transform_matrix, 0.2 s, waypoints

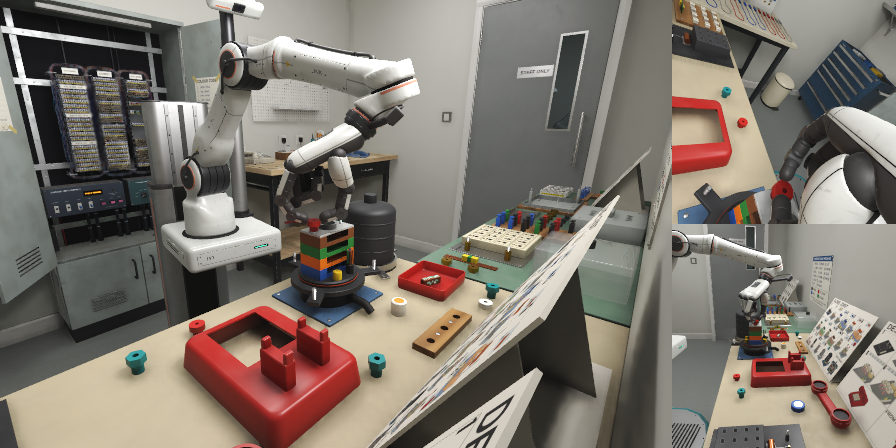R 600 13 170, -2 -3 -100, -58 -81 4, 8, tips 24 46 155, 28 87 158, 9 64 90, -15 61 80, -31 59 73. Base. Camera 1123 -361 361, -74 61 -29, 63 77 1
matrix: 0.811 -0.584 -0.023 0.600 -0.584 -0.811 -0.034 0.013 0.001 0.041 -0.999 0.170; gripper: 0.008; thumb: 0.024 0.046 0.155; index: 0.028 0.087 0.158; middle: 0.009 0.064 0.090; ring: -0.015 0.061 0.080; little: -0.031 0.059 0.073
base: 0.000 0.000 0.000

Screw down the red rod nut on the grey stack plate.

matrix: 0.813 -0.581 -0.027 0.600 -0.582 -0.813 -0.032 0.013 -0.004 0.042 -0.999 0.170; gripper: 0.000; thumb: 0.025 0.047 0.154; index: 0.028 0.086 0.157; ring: -0.014 0.061 0.080; little: -0.031 0.059 0.074
